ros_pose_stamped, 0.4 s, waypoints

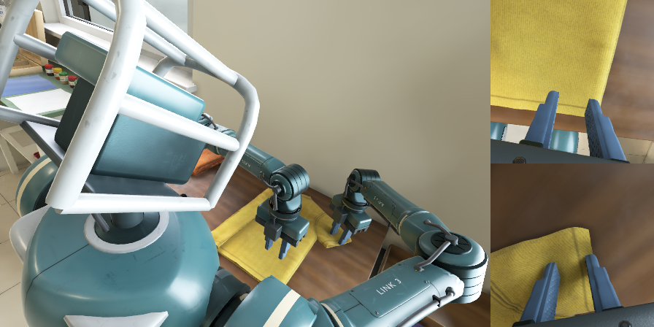R 554 -195 14, 0 1 -100, -51 -86 0, 29. L 328 -98 82, 4 -4 -100, -5 -100 3, 30. Base. Camera -99 -248 614, 70 45 -56, 60 -79 12
right_pose: {position: {x: 0.5542, y: -0.1947, z: 0.0145}, orientation: {x: -0.964, y: 0.266, z: 0.003, w: 0.002}}
right_gripper: {position: 0.0295}
left_pose: {position: {x: 0.3285, y: -0.0981, z: 0.0816}, orientation: {x: 0.999, y: -0.023, z: 0.021, w: 0.017}}
left_gripper: {position: 0.0297}
base: {forward: 0.0000, left: 0.0000, turn_left: 0.000}

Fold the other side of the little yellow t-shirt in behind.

right_pose: {position: {x: 0.5541, y: -0.1957, z: 0.0105}, orientation: {x: -0.964, y: 0.266, z: 0.004, w: 0.003}}
right_gripper: {position: 0.0297}
left_pose: {position: {x: 0.2993, y: -0.1238, z: 0.0524}, orientation: {x: 1.000, y: -0.001, z: 0.007, w: 0.005}}
